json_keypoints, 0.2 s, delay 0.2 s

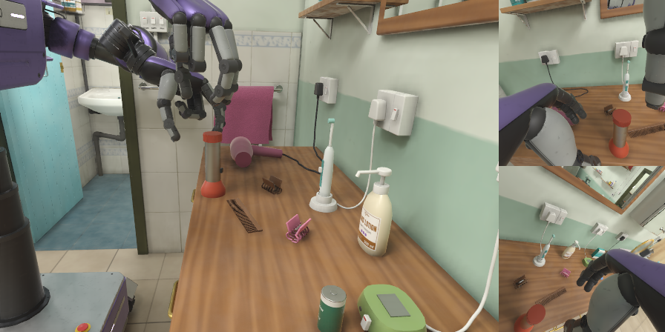R 705 -253 285, -1 -1 -100, 70 -71 0, 88, tips 26 25 218, 41 139 220, 11 139 219, -18 70 115, -37 68 104. L 673 -73 154, 23 -41 -88, -92 -39 -6, 100, tips 26 -19 218, 41 -145 219, 11 -145 219, -17 -71 116, -37 -68 104. Camera 745 -990 364, 9 94 -33, 100 -8 3
{"right": {"points": [705.5, -252.7, 404.5, 666.6, -215.0, 284.5, 742.5, -292.0, 284.5], "thumb": [26.4, 24.6, 217.8], "index": [41.2, 139.1, 219.5], "middle": [10.7, 138.7, 219.3], "ring": [-17.8, 70.1, 115.4], "little": [-37.3, 68.0, 104.2]}, "left": {"points": [645.0, -24.4, 259.9, 617.5, -96.4, 150.1, 727.7, -49.9, 157.4], "thumb": [26.3, -19.0, 217.9], "index": [41.4, -144.7, 219.5], "middle": [10.7, -145.3, 219.1], "ring": [-17.1, -70.6, 115.5], "little": [-37.3, -68.4, 104.1]}}

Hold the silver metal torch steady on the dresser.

{"right": {"points": [721.8, -191.4, 385.0, 692.2, -146.3, 265.0, 750.9, -237.0, 265.0], "thumb": [26.4, 24.9, 217.8], "index": [41.2, 139.4, 219.6], "middle": [10.7, 138.9, 219.3], "ring": [-18.0, 70.2, 115.7], "little": [-36.7, 68.1, 104.0]}, "left": {"points": [630.6, -35.9, 209.1, 613.8, -123.0, 108.5, 718.6, -64.6, 112.0], "thumb": [26.4, -18.6, 217.9], "index": [41.2, -144.6, 219.5], "middle": [10.7, -145.4, 219.7], "ring": [-17.1, -70.7, 115.6], "little": [-37.0, -67.8, 104.6]}}
